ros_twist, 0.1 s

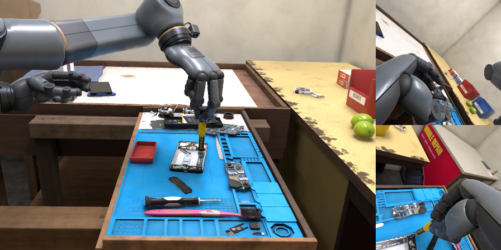R 748 -167 130, 0 -8 -100, 33 -94 8, 4, tips 17 35 123, 24 55 125, 6 56 124, -14 43 56. L 540 26 149, 89 -45 -6, -46 -89 -5, 42, tips 17 -17 124, 26 -76 124, 6 -75 124, -13 -41 66. Camera 451 -746 353, 39 85 -36, 91 -40 3

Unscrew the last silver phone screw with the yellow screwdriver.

right_twist: {linear: {x: 0.000, y: 0.000, z: 0.000}, angular: {x: 0.00, y: 0.00, z: 0.00}}
right_gripper: {position: 0.000}
right_thumb: {thumb_x: 0.000, thumb_y: 0.000, thumb_z: 0.000}
right_index: {index_x: 0.000, index_y: 0.000, index_z: 0.000}
right_middle: {middle_x: 0.000, middle_y: 0.000, middle_z: 0.000}
right_ring: {ring_x: 0.000, ring_y: 0.000, ring_z: 0.000}
left_twist: {linear: {x: 0.000, y: 0.000, z: 0.000}, angular: {x: 0.00, y: 0.00, z: 0.00}}
left_gripper: {position: 0.042}
left_thumb: {thumb_x: 0.000, thumb_y: 0.000, thumb_z: 0.000}
left_index: {index_x: 0.000, index_y: 0.000, index_z: 0.000}
left_middle: {middle_x: 0.000, middle_y: 0.000, middle_z: 0.000}
left_ring: {ring_x: 0.000, ring_y: 0.000, ring_z: 0.000}
